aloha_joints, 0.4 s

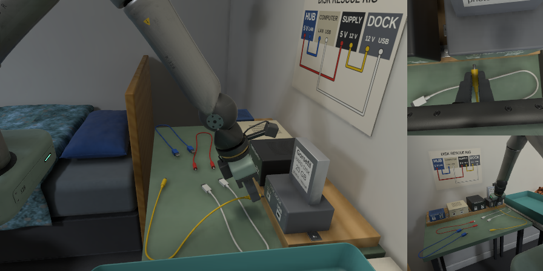R joints 5 44 -1 103 16 10 -20, 647 -52 62, 41 0 -91, -1 -100 0, 10. Torso joints 529. Base. Camera 464 -546 455, 12 90 -43, 99 -13 1
[0.087, 0.768, -0.015, 1.796, 0.279, 0.168, -0.354, 0.09, 0.529, 0.000, 0.000, 0.000]

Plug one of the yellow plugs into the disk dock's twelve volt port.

[0.083, 0.777, -0.019, 1.781, 0.278, 0.176, -0.352, 0.00, 0.529, 0.000, 0.000, 0.000]
